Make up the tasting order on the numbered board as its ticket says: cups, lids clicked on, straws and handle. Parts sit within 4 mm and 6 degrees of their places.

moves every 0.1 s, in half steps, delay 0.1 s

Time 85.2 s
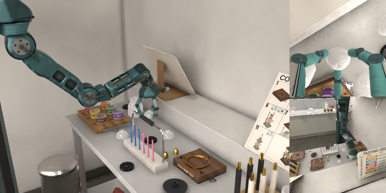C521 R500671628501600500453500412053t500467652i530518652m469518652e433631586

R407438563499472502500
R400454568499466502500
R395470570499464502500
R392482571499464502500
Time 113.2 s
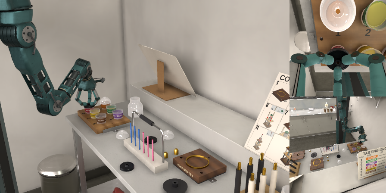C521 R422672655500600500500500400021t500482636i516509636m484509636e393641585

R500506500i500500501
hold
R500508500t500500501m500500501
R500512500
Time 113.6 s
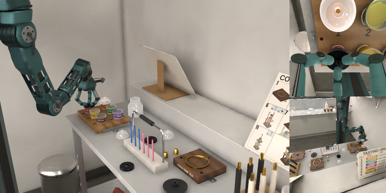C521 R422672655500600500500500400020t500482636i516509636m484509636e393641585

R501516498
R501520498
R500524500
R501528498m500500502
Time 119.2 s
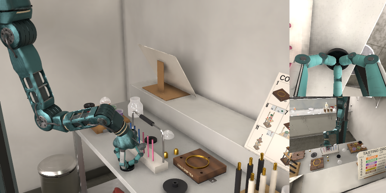C521 R476687532500600500404500473011t500486637i511506638m487507637e400642553

R499490502i497498497m503498497
R498466504t500502499
R493438515500498500500t500501499m502499498
R482416534500492500500i498499499
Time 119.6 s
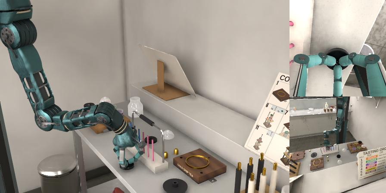C521 R476684532500600500404500473011t500486636i511506636m488507636e400642553

R470414561502486501500
R460428587502478501500i497498498m503498498
R458448606499472502500t500502499
R461464618499468502500
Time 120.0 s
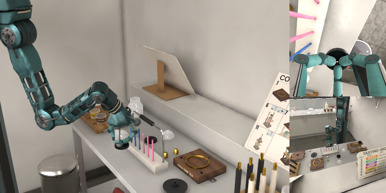C521 R470667544501600500407501464011t500486636i511506636m488507636e399642556

R464480625501464503500
R470490627504460502500
R473496629504458502500m503498498
R478498629502458501500m503498498
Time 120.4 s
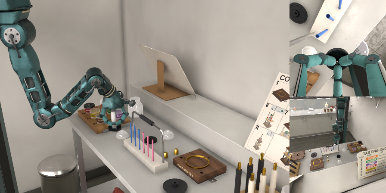C521 R462661571501600499419500441011t500486636i511506636m488507636e395643562

R483502631502458501500m503498498
R487504633502458501500
R487504633502458501500
R488506631502458501500
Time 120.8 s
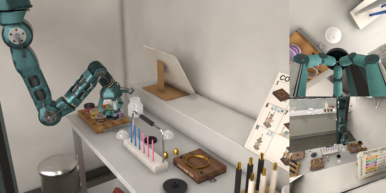C521 R458661599500600499442499419011t500486636i511506636m488507636e398643568

R488508631502460501500
R488510631504462502500
R485510628504466500500
R484512620503470499500
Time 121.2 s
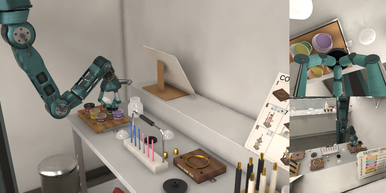C521 R455663627500600499468499405011t500486636i511506636m488507636e404640579

R484512601503476499500i497498498m503497498
R488508574502484501500i497498498m503497498
R493504543502492501500i497498498m503497498
R498502519i497498498m503497497
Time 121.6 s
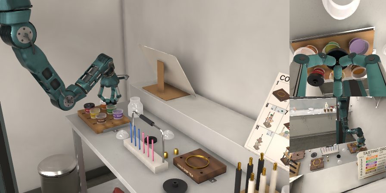C521 R452665648500600499486499401011t500486636i511506636m488507636e407635589

Ri497497498m503497497
Rm503497497
hold
R501508498503500499500
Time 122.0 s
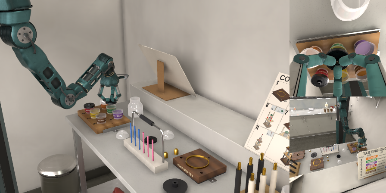C521 R452665650500600500487500401011t500486636i511506636m488507636e408635590

R499520497503500497500
R497526497502500496500
R499522497
R500516500i497497498m503497498
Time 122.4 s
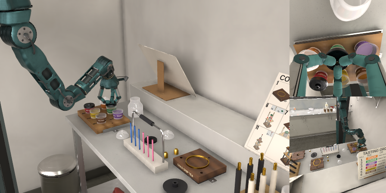C521 R452669650501600501487501401011t500486636i511506636m488507636e406636588

hold
hold
Ri498498498m502497498
Rt500501500i499498499m502498499
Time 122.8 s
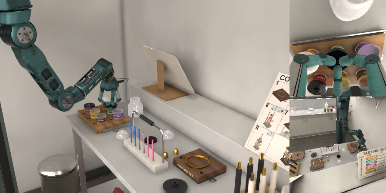C521 R452671650502600501487501401011t500486636i511506636m488507636e405637588

Ri499499499m501499499
Rt500500499i499500500m501500500
Rt500499500i501501500m499501500
Rt500498500i502501500m498501500
